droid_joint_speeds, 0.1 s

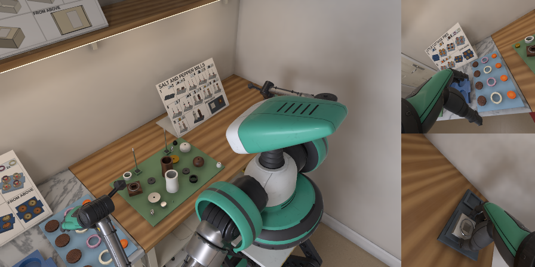R joints 77 86 -84 82 52 -73 87, 430 -666 39, -2 0 -100, 14 -99 0, 38, tips 14 11 124, 14 83 125, 6 45 63, -10 43 56, -22 42 51. L joints -3 56 56 126 64 -108 16, 342 481 239, 0 0 -100, -96 -26 0, 96, tips 15 12 123, 21 -106 124, 4 -106 125, -13 -107 122, -28 -104 102. Torso joints 260. Base. Camera -231 600 1037, 52 -55 -65, -73 -69 0

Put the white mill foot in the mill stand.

[0.00, 0.00, 0.00, 0.00, 0.00, 0.00, 0.00, 0.47, 0.000, -0.044, 0.000, 0.000, 0.064, 0.000, 0.000, -0.010, 0.030, 0.000, 0.000, 0.010, 0.000, 0.000, 0.000, 0.00, 0.00, 0.00, 0.00, 0.00, 0.00, 0.00, 0.00, 0.000, 0.000, 0.000, 0.000, 0.000, 0.000, 0.000, 0.000, 0.000, 0.000, 0.000, 0.000, 0.000, 0.000, 0.000, 0.000, 0.000, 0.000, 0.00]
